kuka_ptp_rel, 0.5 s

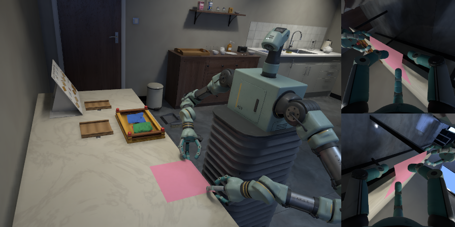R joints 11 52 -45 137 66 -54 4, 322 -80 8, 28 75 -60, 21 57 80, 50, tips 0 -33 146, 29 16 146, -28 17 146. L joints 3 62 -34 131 88 -46 -22, 329 153 8, 25 -76 -60, -19 57 -80, 50, tips 0 33 146, 28 -16 147, -29 -16 146. Torso joints 340. Base. Camera 867 716 693, -42 -80 -43, -90 42 9

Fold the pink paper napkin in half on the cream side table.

R: PTP_REL {A1 0.01, A2 -0.02, A3 -0.05, A4 -0.13, A5 -0.12, A6 0.26, A7 -0.07}
R: GRIP(50.2)
L: PTP_REL {A1 0.02, A2 0.06, A3 -0.10, A4 -0.01, A5 -0.07, A6 0.13, A7 -0.03}
L: GRIP(49.9)
